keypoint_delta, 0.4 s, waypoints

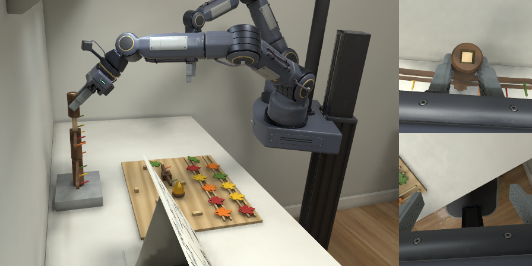R -16 305 1449, 0 100 0, 12 0 99, 110. L -334 300 961, -67 71 -23, -32 0 95, 30. Base. Camera 591, 2 36 93, 100 -6 0

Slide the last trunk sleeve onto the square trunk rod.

R500500500500500500500500500 L500540499503500492497500510 B500500500
